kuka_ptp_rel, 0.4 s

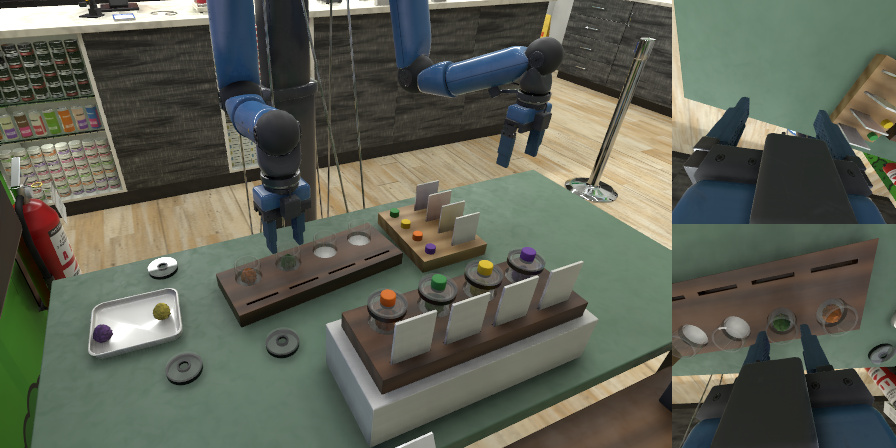R joints 13 -9 113 0 -104 -9, 370 -280 947, 0 0 -100, -6 -100 0, 46. L joints 12 7 108 0 -114 -12, 455 296 1012, 0 0 -100, 0 -100 0, 94. Torso joints 830. Base. Camera 1001 -597 1466, -68 47 -56, 56 83 1

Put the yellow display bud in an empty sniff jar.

R: PTP_REL {A1 11.18, A2 2.72, A3 0.10, A4 0.03, A5 -2.85, A6 -11.16}
L: PTP_REL {A1 -0.05, A2 0.02, A3 -0.02, A4 -0.02, A5 -0.01, A6 0.04}
